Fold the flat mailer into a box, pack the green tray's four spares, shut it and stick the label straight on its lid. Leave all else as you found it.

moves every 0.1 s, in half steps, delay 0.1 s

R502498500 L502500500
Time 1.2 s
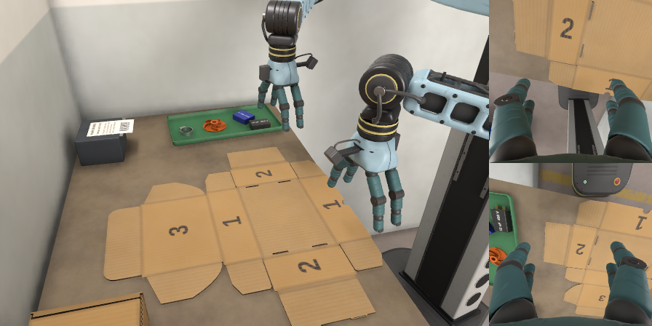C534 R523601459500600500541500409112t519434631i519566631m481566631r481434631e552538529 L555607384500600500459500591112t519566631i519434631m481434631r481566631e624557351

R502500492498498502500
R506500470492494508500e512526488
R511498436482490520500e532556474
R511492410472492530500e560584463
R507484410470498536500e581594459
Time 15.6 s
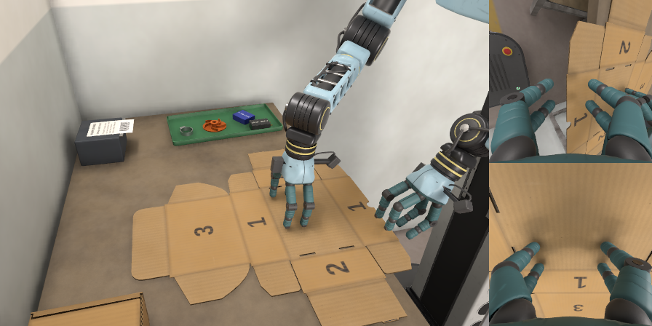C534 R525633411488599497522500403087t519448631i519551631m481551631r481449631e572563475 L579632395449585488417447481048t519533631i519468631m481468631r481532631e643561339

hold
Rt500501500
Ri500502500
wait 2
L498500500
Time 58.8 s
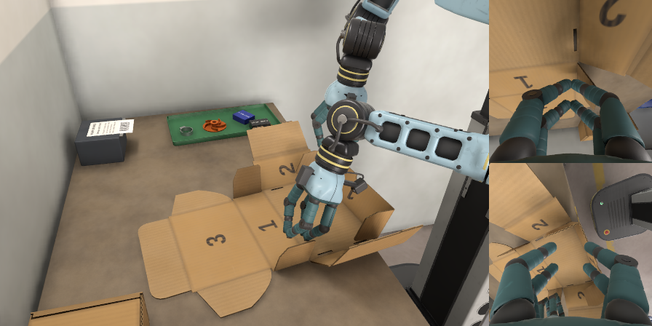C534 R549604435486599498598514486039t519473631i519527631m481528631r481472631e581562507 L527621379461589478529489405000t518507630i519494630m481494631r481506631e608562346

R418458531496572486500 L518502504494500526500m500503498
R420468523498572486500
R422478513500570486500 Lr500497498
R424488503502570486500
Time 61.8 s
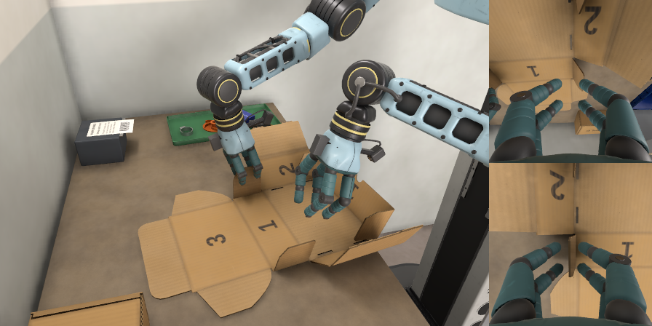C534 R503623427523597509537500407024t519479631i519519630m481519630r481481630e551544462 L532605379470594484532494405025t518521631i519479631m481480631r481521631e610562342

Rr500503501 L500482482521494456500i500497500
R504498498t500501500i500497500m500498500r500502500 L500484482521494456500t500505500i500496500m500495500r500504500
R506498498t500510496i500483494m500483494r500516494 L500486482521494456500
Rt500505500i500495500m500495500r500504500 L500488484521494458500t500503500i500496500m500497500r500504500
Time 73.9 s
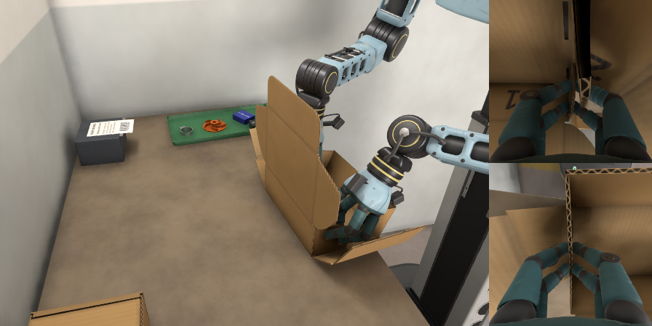C534 R534627438490599497534500406000t518494631i519508631m481507630r481493631e591568496 L544625381446582480535500406000t518509628i519496627m481493628r481506628e629564342

R490534498
R494530498
R496522500
R498510500
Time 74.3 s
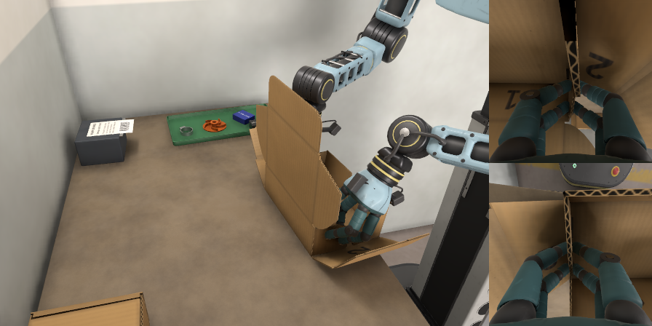C534 R532630437490599496535500406000t518494631i519508631m481507630r481493631e589568495 L544625381446582480535500406000t518509628i519496627m481493628r481506628e629564342

R500506502
R500504502
hold
hold
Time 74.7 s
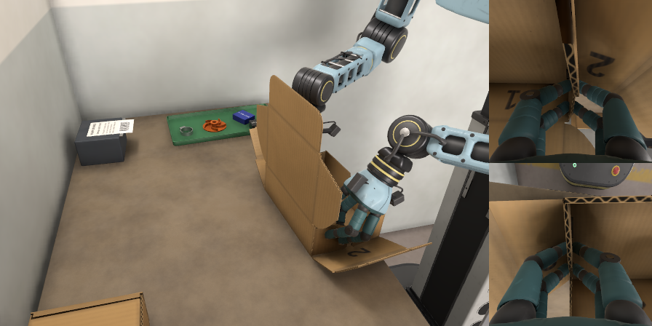C534 R532631437489599496535500406000t518494631i519508631m481507630r481493630e589568495 L544625381446582480535500406000t518509628i519496627m481493628r481506628e629564342

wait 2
Rt500512494i500481490m500485493r500517491 Lt500490496i500517490m500526482r500475482
Ri500480489m500484492 Lt500492497i500514493m500523485r500478485
R500506500r500518490 Lt500496499i500507497m500512494r500488494
Rt500512494m500483492 Lt500499500i500501500m500500499r500499500
Lt500501500i500498500m500498500r500501500
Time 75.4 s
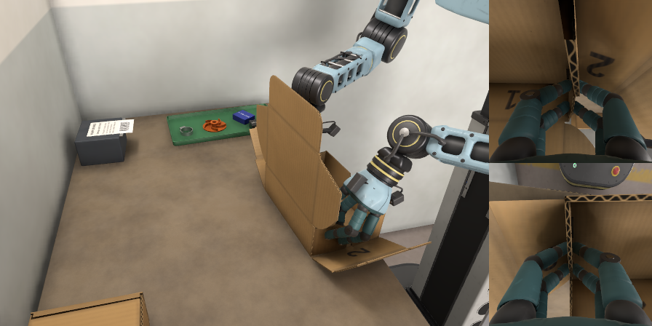C534 R532631437490599496535500406000t518494631i519508631m481507630r481494630e589568495 L544625381446582480535500406000t518510629i519496627m481493628r481507628e629564342

Lt500502500i500497500m500497500r500502500
Lt500502499
hold
Lt500500499
Lt500499500
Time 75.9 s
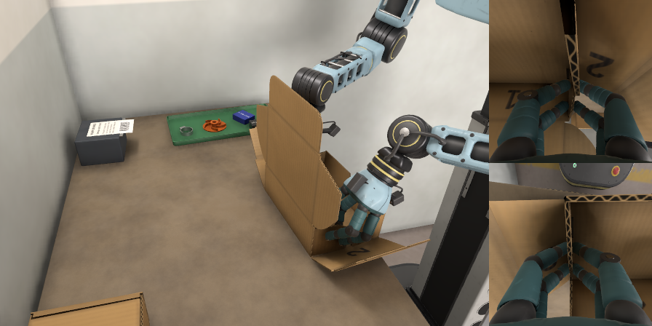C534 R532631437490599496535500406000t518494631i519508631m481507630r481494630e589568494 L544625381446582480535500406003t518512628i519493628m481490629r481509629e630564342

Lt500504501i500492501m500493501r500507501
Lt500507502i500490502m500492502r500509502
Lt500507502i500489503m500492502r500509502
Lt500505502m500494502r500506502
L500494500500500496500t500504501i500494502m500495501r500505501
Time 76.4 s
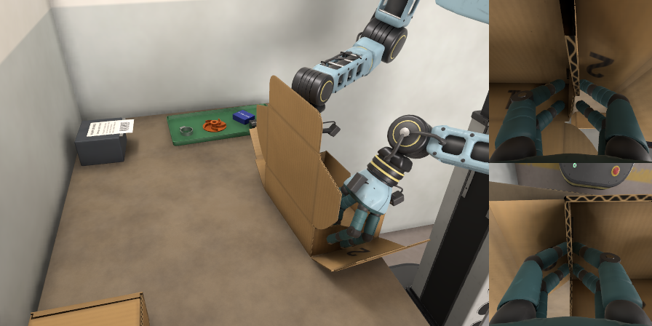C534 R532631437490599496535500406000t518494631i519508631m481507630r481494630e589568494 L544625381446582480535500406019t518518630i519483630m481483630r481517630e630564342

L500480500502500492500
L498460500504500486500t500504500i500495500m500495500r500505500
L496440500508500478500i500496500r500504500
L498426500510500474500t500505500i500494500m500494500r500506500
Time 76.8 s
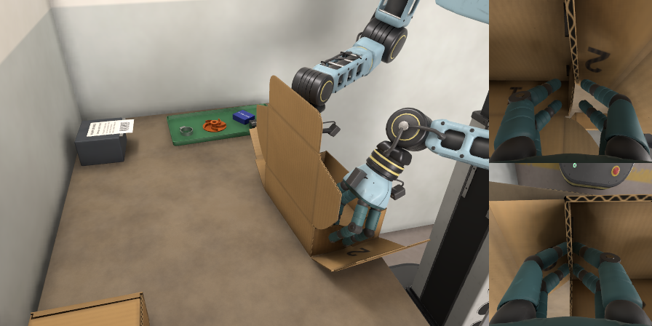C534 R532631437490599496535500406000t518494631i519508631m481507630r481494630e589568494 L544621381450585481535500406028t518523631i519478631m481478631r481522631e629564342

L502422500512502472500m500496500
L510424494514504472500t500505500i500494500m500495500r500506500
L520434486518504474500m500496500r500504500
L534444474522506478500t500505500i500495500m500495500r500505500
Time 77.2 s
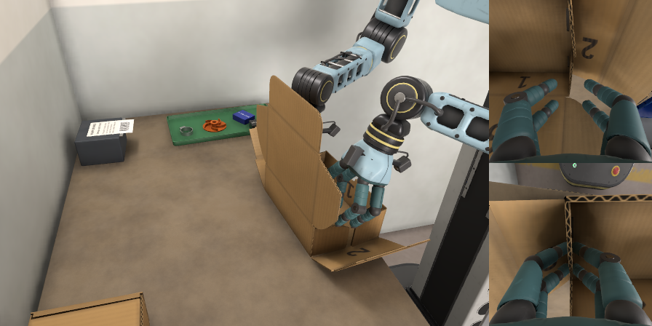C534 R532631437490599496535500406000t518494631i519508631m481507630r481494630e589568494 L545609381463592488535502406039t518528631i519472631m481472631r481528631e625563340

R500504498500502500500 L544456463524506484500i500496500m500496500
R498504492500504500500 L553468445526510486500t500505500i500495500m500495500r500505500
R496504486500506500500 L559478421528512488500m500496500e577440419
R496504480500508500500 L559492397528514490500t500504500i500496500m500496500r500504500
